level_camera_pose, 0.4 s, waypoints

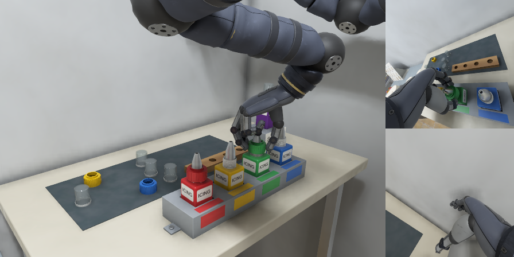R 35 60 957, 0 100 0, -70 0 72, 96, tips 15 -12 123, 21 106 124, 4 106 125, -13 107 122, -28 104 102. L 138 269 649, 0 100 0, 95 0 -31, 33, tips 15 -22 124, 24 -70 126, 6 -71 126, -10 -40 66, -21 -39 60. Camera 374, 0 34 94, 100 0 0
R509515489500600500430500572096t500500500i500500500m500500500r500500500l500500500 L535567412500600500595500469033t500500500i500500500m500500500r500500500l500500500

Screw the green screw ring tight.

L535567412500600500570500428016t501486497i499506498m500507497r500500497l500500498
